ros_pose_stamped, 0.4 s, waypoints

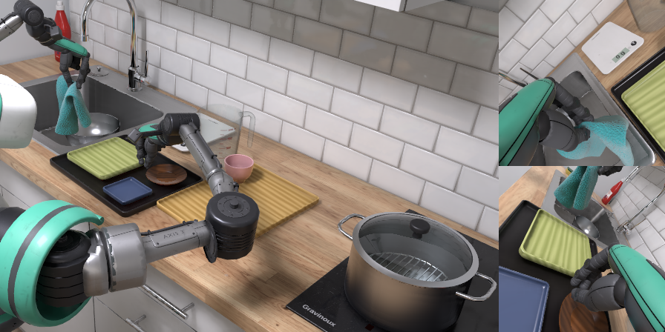R 594 -18 61, 12 21 -97, 50 83 24, 0, tips 15 40 125, 24 54 126, 7 55 125, -10 40 66, -22 39 60. L 660 247 183, -1 0 -100, -93 38 1, 2, tips 9 -34 124, 23 -49 125, 5 -54 125, -10 -43 56, -22 -42 51. Base. Camera -484 -757 779, 81 34 -48, 43 -90 8
right_pose: {position: {x: 0.5942, y: -0.0185, z: 0.0607}, orientation: {x: 0.263, y: 0.957, z: 0.118, w: 0.030}}
right_gripper: {position: 0.0003}
right_thumb: {thumb_x: 0.0153, thumb_y: 0.0396, thumb_z: 0.1249}
right_index: {index_x: 0.0239, index_y: 0.0544, index_z: 0.1260}
right_middle: {middle_x: 0.0066, middle_y: 0.0554, middle_z: 0.1252}
right_ring: {ring_x: -0.0097, ring_y: 0.0400, ring_z: 0.0658}
right_little: {little_x: -0.0215, little_y: 0.0390, little_z: 0.0598}
left_pose: {position: {x: 0.6600, y: 0.2471, z: 0.1825}, orientation: {x: 0.558, y: -0.830, z: -0.002, w: 0.002}}
left_gripper: {position: 0.0024}
left_thumb: {thumb_x: 0.0090, thumb_y: -0.0338, thumb_z: 0.1245}
left_index: {index_x: 0.0235, index_y: -0.0489, index_z: 0.1253}
left_middle: {middle_x: 0.0048, middle_y: -0.0537, middle_z: 0.1255}
left_ring: {ring_x: -0.0098, ring_y: -0.0427, ring_z: 0.0558}
left_little: {little_x: -0.0218, little_y: -0.0415, little_z: 0.0509}
base: {forward: 0.0000, left: 0.0000, turn_left: 0.000}

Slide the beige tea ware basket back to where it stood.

right_pose: {position: {x: 0.5993, y: -0.0978, z: 0.0593}, orientation: {x: 0.406, y: 0.910, z: 0.079, w: 0.029}}
right_gripper: {position: 0.0000}
right_thumb: {thumb_x: 0.0162, thumb_y: 0.0535, thumb_z: 0.1205}
right_index: {index_x: 0.0220, index_y: 0.0464, index_z: 0.1233}
right_middle: {middle_x: 0.0056, middle_y: 0.0495, middle_z: 0.1224}
right_ring: {ring_x: -0.0097, ring_y: 0.0410, ring_z: 0.0638}
right_little: {little_x: -0.0215, little_y: 0.0390, little_z: 0.0578}
left_pose: {position: {x: 0.6599, y: 0.2473, z: 0.1826}, orientation: {x: 0.558, y: -0.830, z: -0.003, w: 0.002}}
left_gripper: {position: 0.0002}
left_thumb: {thumb_x: 0.0170, thumb_y: -0.0581, thumb_z: 0.1162}
left_index: {index_x: 0.0205, index_y: -0.0395, index_z: 0.1210}
left_middle: {middle_x: 0.0049, middle_y: -0.0418, middle_z: 0.1195}
left_ring: {ring_x: -0.0099, ring_y: -0.0429, ring_z: 0.0555}
left_little: {little_x: -0.0214, little_y: -0.0413, little_z: 0.0515}
